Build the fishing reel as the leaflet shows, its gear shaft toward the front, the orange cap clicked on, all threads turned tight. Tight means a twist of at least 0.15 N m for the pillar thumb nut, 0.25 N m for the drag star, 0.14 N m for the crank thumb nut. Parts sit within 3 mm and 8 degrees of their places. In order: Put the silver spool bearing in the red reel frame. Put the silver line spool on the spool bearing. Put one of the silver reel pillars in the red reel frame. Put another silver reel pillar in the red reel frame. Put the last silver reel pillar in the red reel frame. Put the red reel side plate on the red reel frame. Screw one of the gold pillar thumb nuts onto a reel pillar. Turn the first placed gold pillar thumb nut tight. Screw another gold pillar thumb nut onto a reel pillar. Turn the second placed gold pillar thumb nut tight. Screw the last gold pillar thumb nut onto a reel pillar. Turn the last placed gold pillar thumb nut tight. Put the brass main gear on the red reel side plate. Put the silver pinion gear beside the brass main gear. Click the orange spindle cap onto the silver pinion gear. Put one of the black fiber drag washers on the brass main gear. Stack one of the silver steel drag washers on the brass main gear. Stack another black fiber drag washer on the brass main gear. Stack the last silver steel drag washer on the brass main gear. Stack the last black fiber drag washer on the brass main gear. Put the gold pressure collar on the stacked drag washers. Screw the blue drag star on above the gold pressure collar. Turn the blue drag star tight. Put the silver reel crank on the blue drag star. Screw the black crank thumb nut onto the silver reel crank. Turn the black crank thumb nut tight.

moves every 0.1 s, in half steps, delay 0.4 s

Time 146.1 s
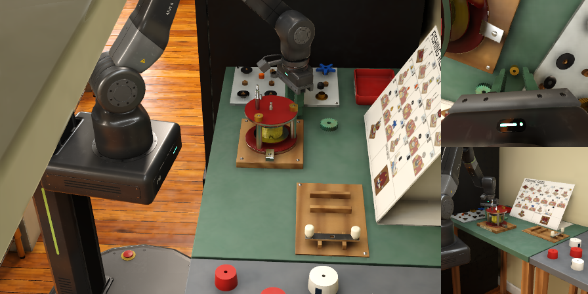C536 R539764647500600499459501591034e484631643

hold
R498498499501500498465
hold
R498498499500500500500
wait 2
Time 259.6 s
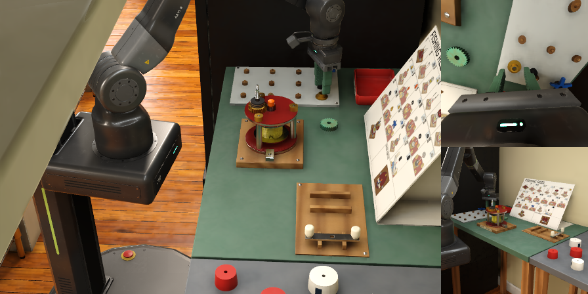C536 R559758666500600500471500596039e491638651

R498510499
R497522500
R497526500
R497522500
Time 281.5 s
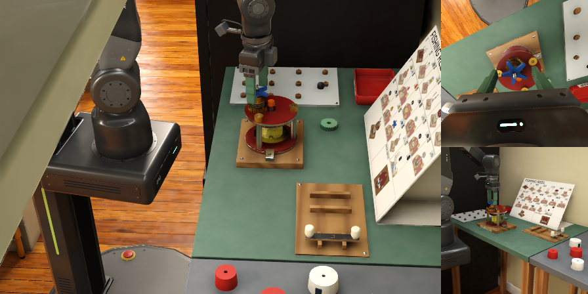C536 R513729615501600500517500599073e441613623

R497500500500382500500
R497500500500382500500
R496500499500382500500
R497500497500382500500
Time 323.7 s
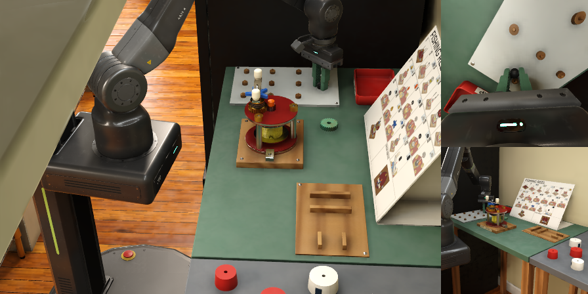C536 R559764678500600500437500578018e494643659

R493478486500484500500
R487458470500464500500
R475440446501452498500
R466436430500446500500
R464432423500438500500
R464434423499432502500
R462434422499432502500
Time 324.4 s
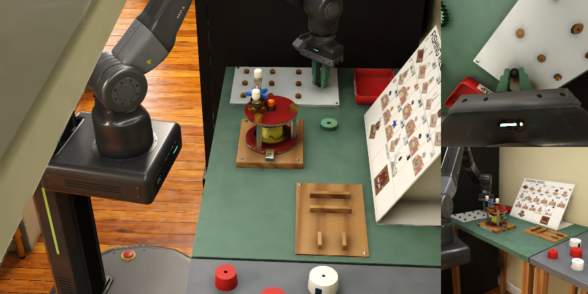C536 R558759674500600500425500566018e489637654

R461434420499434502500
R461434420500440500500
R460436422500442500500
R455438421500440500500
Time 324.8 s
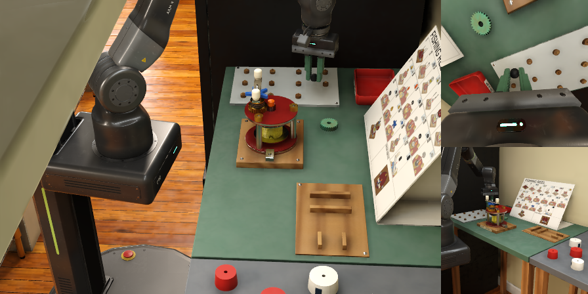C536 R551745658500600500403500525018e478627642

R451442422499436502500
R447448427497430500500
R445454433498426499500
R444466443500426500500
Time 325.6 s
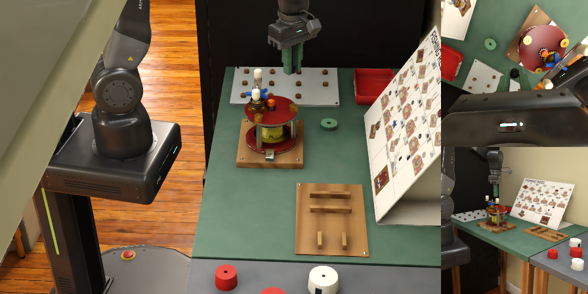C536 R532721626501600500425501434018e450615625

R447510475500454500500
R471510485499470502500
hold
hold
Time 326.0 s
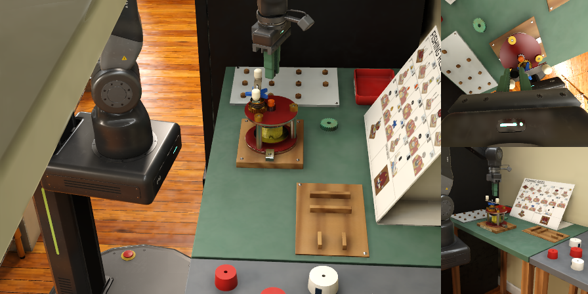C536 R519719617501600500461500408018e438613622

hold
hold
hold
R499500502
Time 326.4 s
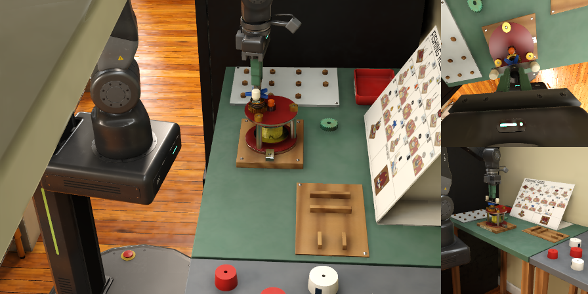C536 R513721615500600500478500402018e435613622

hold
R500500500
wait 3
R500506500501500498500
R502512501500500497500
R500516500
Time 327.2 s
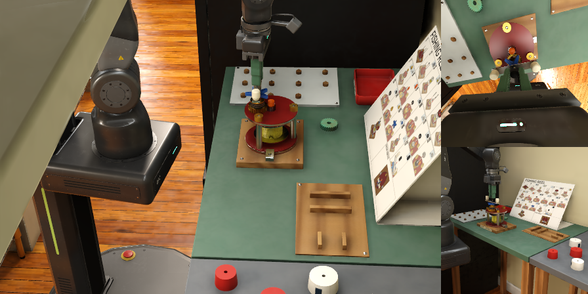C536 R513721615500600500478500403018e435613622

R500516500
hold
hold
R500500500
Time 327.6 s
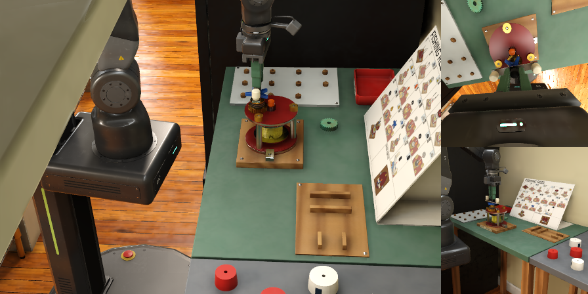C536 R514723615501600500478500403018e436613622

hold
R500500500501508498500
R500500500498548499500
R498500499498594499500
R498500499500616500500
R498500499500620500500
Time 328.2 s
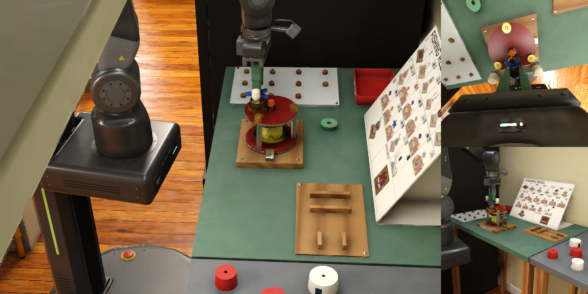C536 R514724615501600500477500403018e437613622

R498500499498620499500
R498500499500620500500
R498500499500618500500
R498500499498618499500
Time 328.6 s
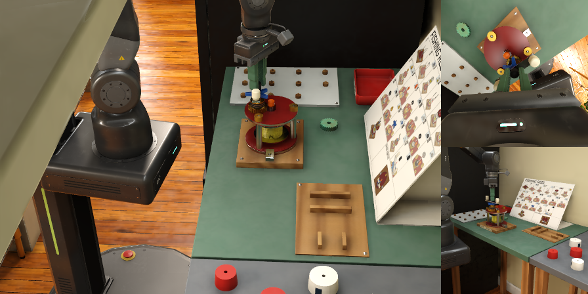C536 R514724615501600499422500438018e437613622

R497500500498620499500
R497500500500620500500
R499500502500620500500
R499500502500620500500
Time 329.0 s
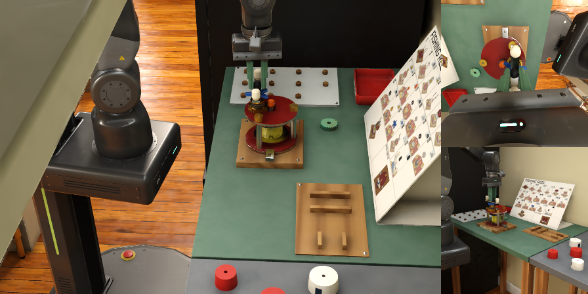C536 R513724615500600499402500520018e438613622

R499500502500620500500
R499500502500620500500
R499500502500620500500
R499500502500620500500
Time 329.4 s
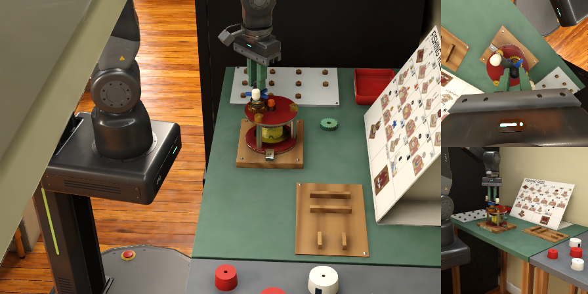C536 R513724615499600499453500588018e438613622

R500500500500620500500
R500500500500620500500
R502500501498620499500
R502500501498620499500
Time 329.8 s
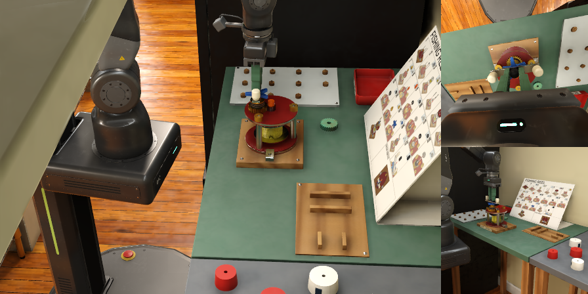C536 R513724615498600501539500592018e438613622

R502500501500620500500
R500500500500620500500
R500500500500620500500
R500500500500618500500
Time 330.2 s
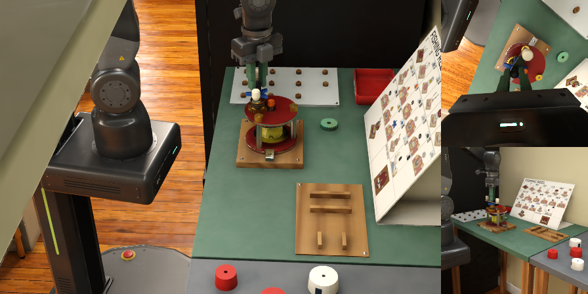C536 R513724615500600501596500529018e438613622

R501500498500618500500
R501500498500612500500
R500500500500572500500
R500500500500528500500
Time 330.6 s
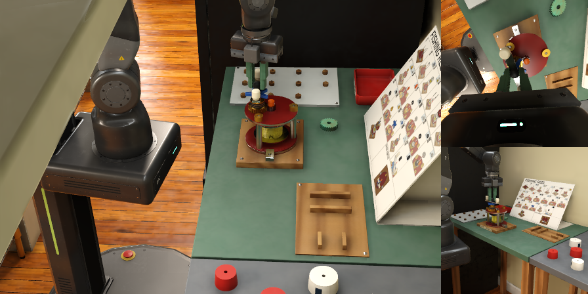C536 R514724615501600501583500444018e437613622

hold
hold
R500500500500500500510
R500500500500500500507
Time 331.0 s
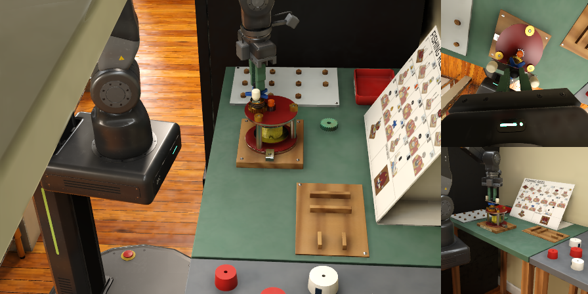C536 R514724615501600501534500406018e437613622

hold
hold
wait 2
R500498500500492500500
R500498500500452500500
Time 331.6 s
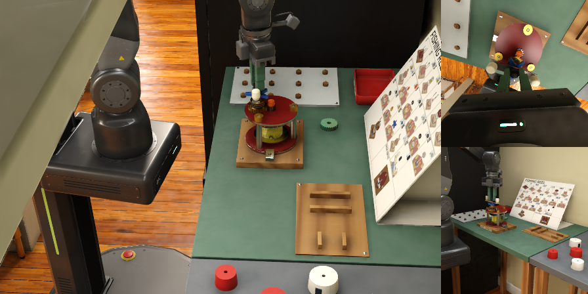C536 R514725615501600501533500405028e437613622

R497500500498408499500
R497500500497386500500
R497500500497382500500
R500500500500382500500
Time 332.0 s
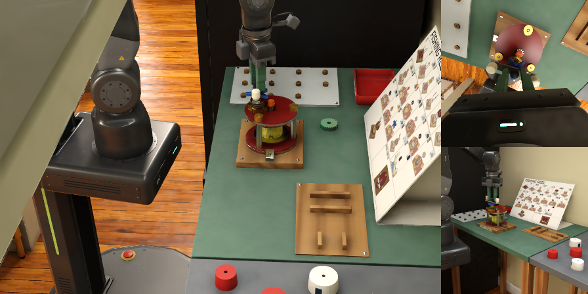C536 R514724615501600501538500408025e438613622

R498498499500382500500
R498498499499382502500
R497500500497382500500
R500500500500384500500
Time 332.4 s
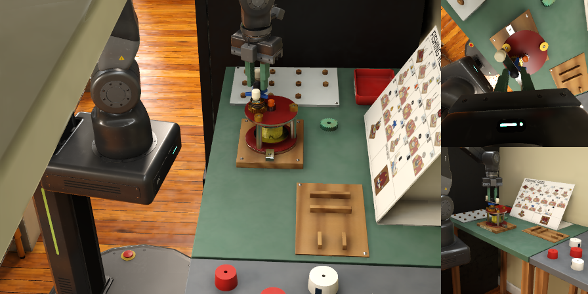C536 R514725615501600500594499465025e437613622

R498500499500384500500
R498500499500382500500
R498500499499382502500
R498498499497382500500
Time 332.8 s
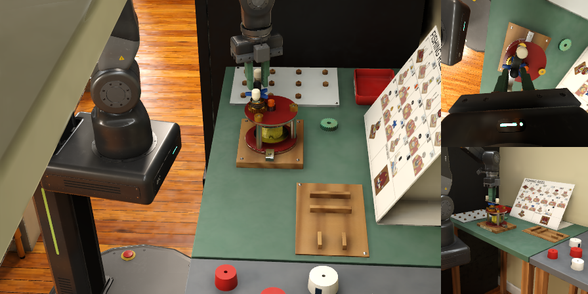C536 R513724615501600500587499549025e437613622

R500498500500382500500
R500500500500382500500
R501500498500382500500
R498500499500382500500
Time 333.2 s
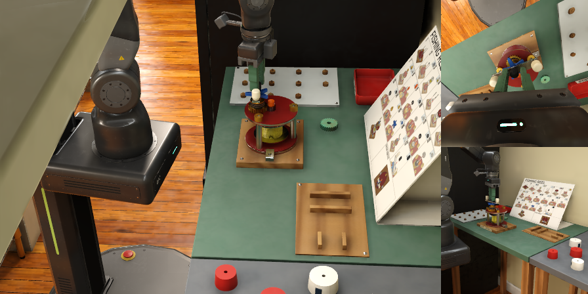C536 R513724615501600500520500598025e437613622

R498500499500382500500
R500500500498382499500
R500498500498382499500
R499498502499382502500
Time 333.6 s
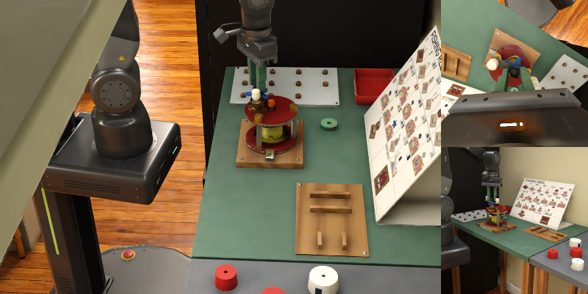C536 R514724615501600501438500578025e437613622

R500500500499382502500
R500500500500382500500
R498500499500384500500
R498498499500384500500
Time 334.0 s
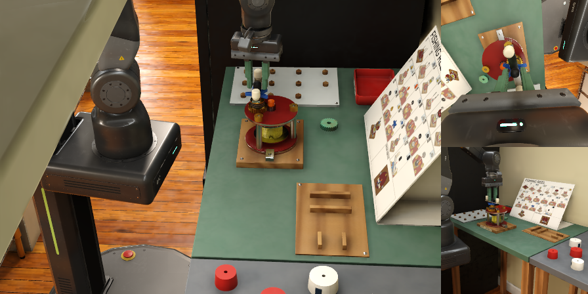C536 R513724615501600500400501503025e438613622

R500500500500390500500
R500500500500430500500
R497500500500474500500
hold
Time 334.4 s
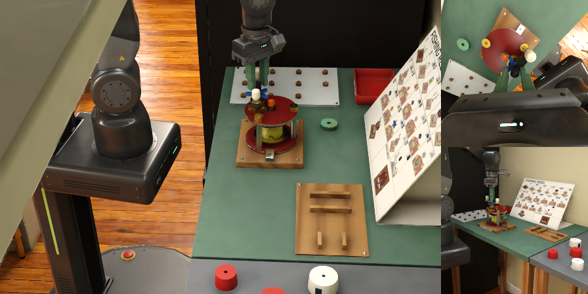C536 R513724615500600500432500426025e438613622

hold
R500500500500500500475
hold
hold
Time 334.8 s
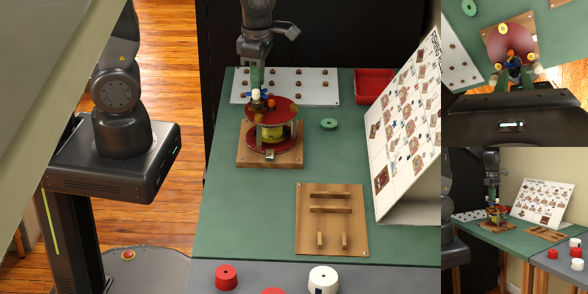C536 R513724615500600500469500405025e438613622

R500498500
R500498500500508500500
R500498500500548500500
R500498500500592500500
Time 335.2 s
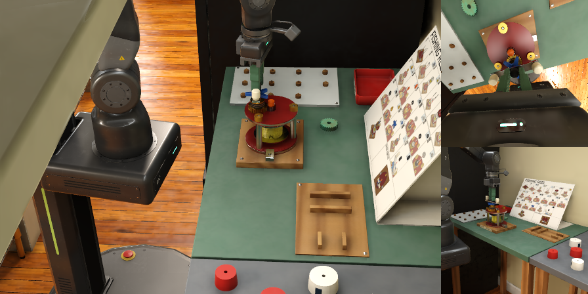C536 R513724615500600500469500405018e438613622

R500498500500614500500
R500498500500618500500
R500498500500618500500
R500498500500618500500
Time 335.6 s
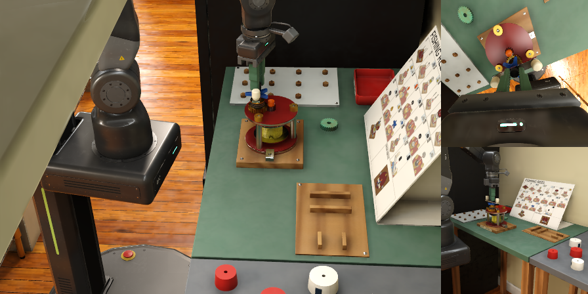C536 R513724615500600500439500421018e438613622

R500498500500618500500
R500498500500618500500
R500498500498616499500
R500498500498616499500
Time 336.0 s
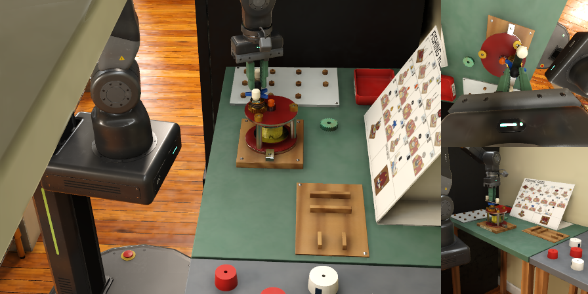C536 R513724615500600500400500496018e438613622

R500498500500618500500
R500498500500618500500
R500498500500618500500
R500498500500618500500
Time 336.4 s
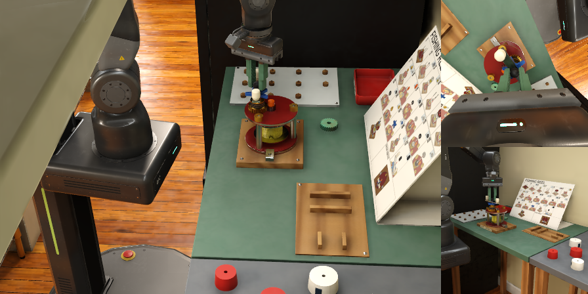C536 R513724615500600500431500573018e438613622

R500498500498618499500
R500498500498618499500
R500498500500618500500
R500498500500618500500
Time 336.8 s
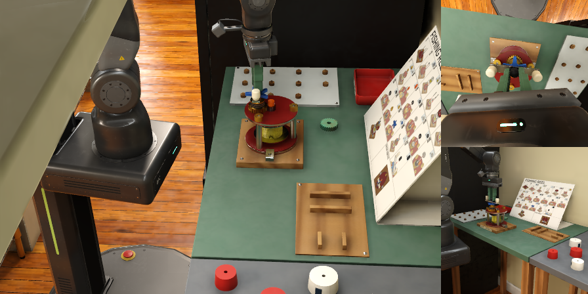C536 R513725615500600500511500599018e438613622

R500498500500618500500
R500498500500618500500
R500498500500618500500
R500498500500618500500
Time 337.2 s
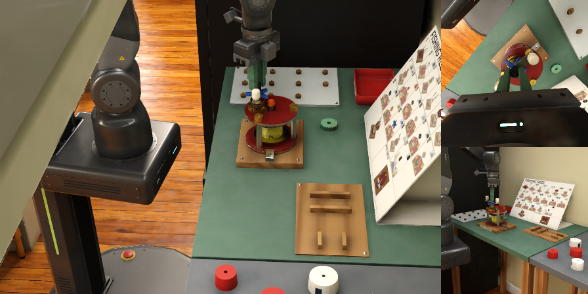C536 R513725615500600500583500556018e438613622

R500498500500618500500
R500498500500618500500
R500498500500618500500
R500498500500610500500
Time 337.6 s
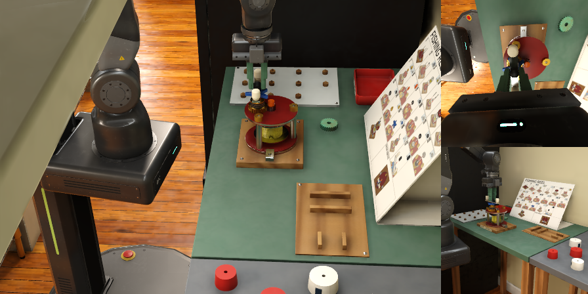C536 R513725615500600500596500473018e438613622

R500498500500570500500
R500498500500526500500
hold
hold
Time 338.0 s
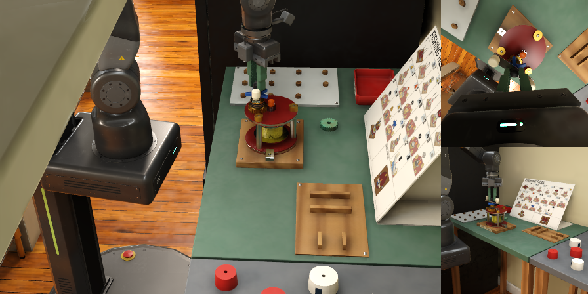C536 R513725615500600500544500410018e438613622

R500498500500500500510
R500498500500500500507
hold
hold
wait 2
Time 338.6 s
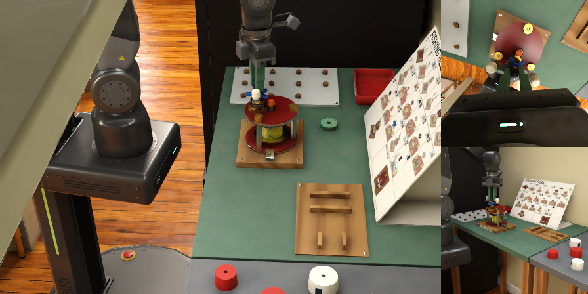C536 R513725615500600500533500406018e438613622

R498500499500492500500
R498500499500454500500
R500500500500414500500
R499500502500392500500
R499500502500388500500
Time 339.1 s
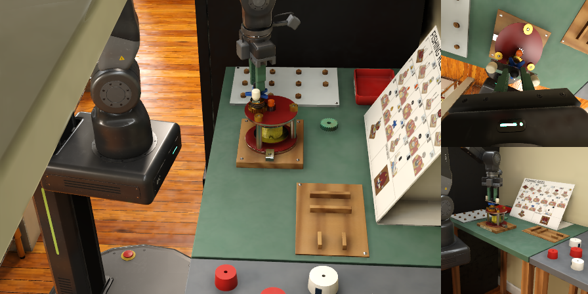C536 R514724615500600500533500406025e438613622

R498500499500388500500
R498500499500388500500
R498500499500386500500
R500500500500386500500
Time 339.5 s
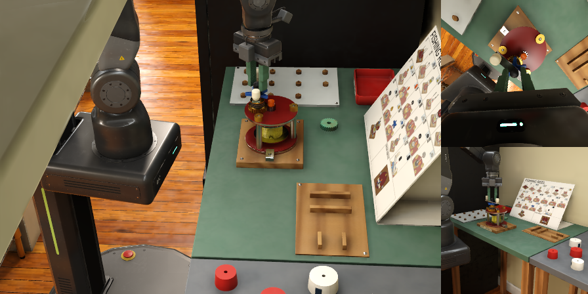C536 R513725615500600500582500443025e438613622

R500500500500388500500
R500498500500388500500
R498498499500388500500
R498500499500388500500
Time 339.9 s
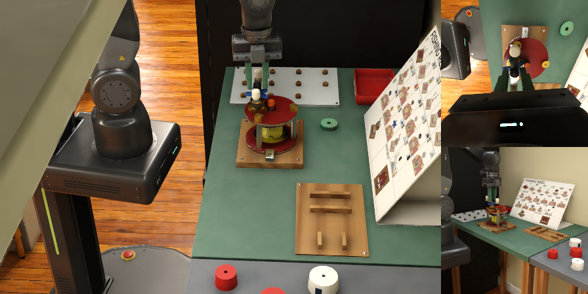C536 R513725615500600500597500523025e438613622

R500500500500388500500
R500500500499388502500
R500500500499386502500
R500500500500386500500
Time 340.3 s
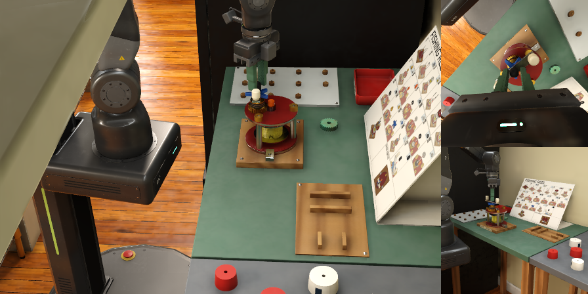C536 R513724615501600500550500587025e438613622

R498498499502388501500
R497498500500388500500
R500500500500388500500
R500500500500388500500
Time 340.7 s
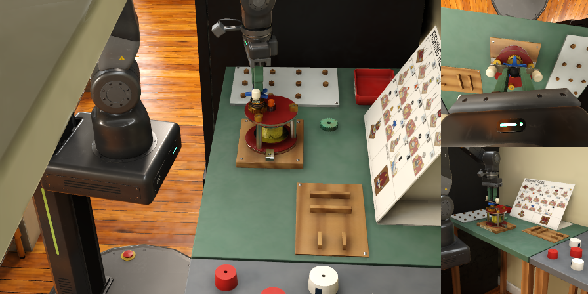C536 R514725615500600500469500595025e438613622

R500500500500388500500
R497498500500388500500
R498498499500388500500
R498500499500394500500
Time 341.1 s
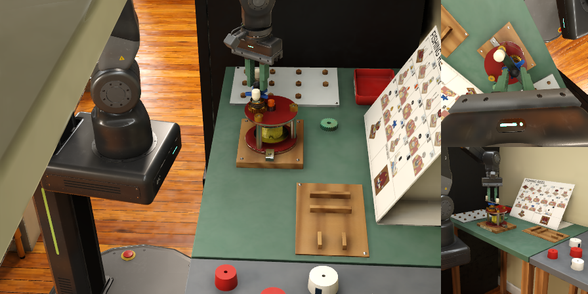C536 R513725615500600500409500542025e438613622

R500500500500432500500
hold
hold
R498500499500500500500
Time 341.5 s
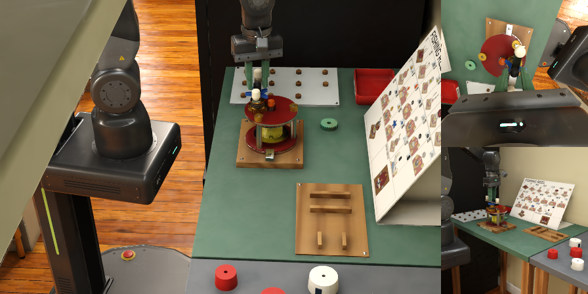C536 R513724615500600500407500462025e438613622

hold
hold
R500500500500500500475
hold
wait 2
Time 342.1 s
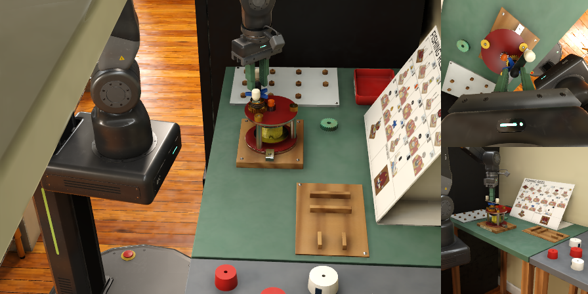C536 R513725615500600500417500444025e438613622

R500500500500508500500
R500500500500546500500
R500500500500588500500
R500500500500608500500
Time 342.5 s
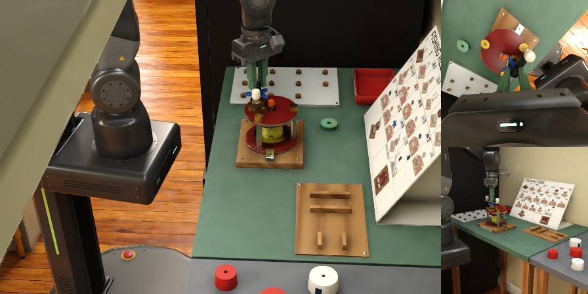C536 R513725615500600500417500444017e438613622

R500500500500612500500
R500500500500614500500
R500500500500614500500
R500500500500612500500
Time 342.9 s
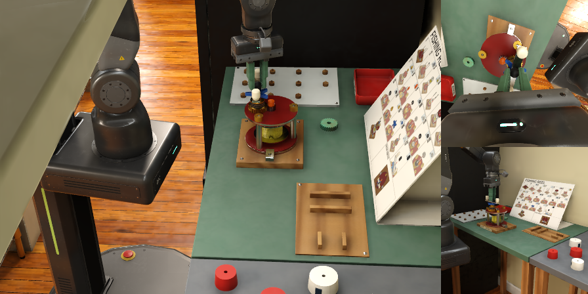C536 R513725615500600500400500494017e438613622

R500500500498612499500
R500500500498612499500
R500500500500612500500
R500500500500614500500
